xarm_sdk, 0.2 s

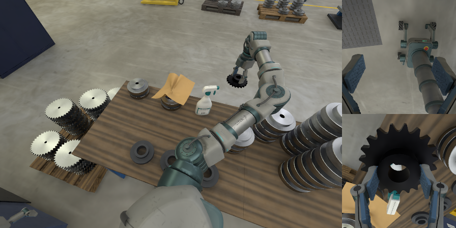R -36 -817 320, -1 1 -100, -71 71 1, 60. L 466 227 228, 0 0 -100, 0 -100 0, 96. Base. Head -63 55. Camera 18 -73 865, 26 -50 -82, -89 -46 0
right.set_servo_cartesian([-35.8, -817.2, 319.6, 179.2, 0.0, -135.1])
right.set_gripper_position(527)
left.set_servo_cartesian([465.6, 226.8, 227.9, -180.0, 0.1, -0.1])
left.set_gripper_position(850)
base.move(0.0, 0.0, 0.0)
head.move(-62.6, 55.1)

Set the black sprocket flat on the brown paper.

right.set_servo_cartesian([6.8, -822.6, 351.7, 179.9, -0.7, -135.1])
right.set_gripper_position(440)
left.set_servo_cartesian([465.8, 228.2, 227.6, -180.1, 0.1, -0.1])
base.move(0.0, 0.2, 0.0)
head.move(-62.5, 55.0)
